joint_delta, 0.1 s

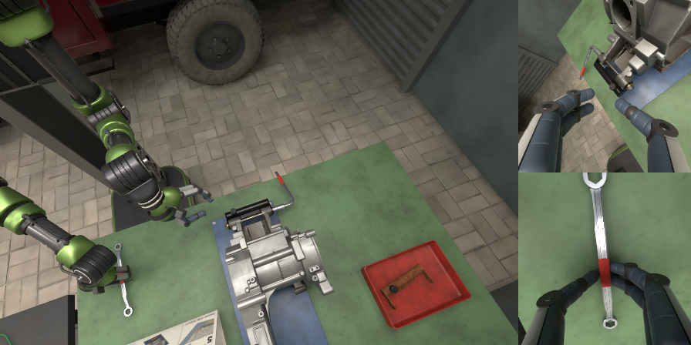R joints -40 30 43 -29 -96 -51, 498 67 798, -1 5 -100, -6 100 5, 16, tips 0 -17 145, 12 16 146, -12 16 146. L joints 18 -6 124 0 -92 103, 431 423 1010, 1 66 -75, 64 -58 -50, 29, tips 0 23 145, 12 -22 147, -12 -22 146. Torso joints 724. Base. Camera 709 529 1682, -43 10 -90, 33 94 -5

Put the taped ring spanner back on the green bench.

R500499501501500500504t500498501i500502501m500502501 L500500500500500500501i500500500m500500500 B500500500
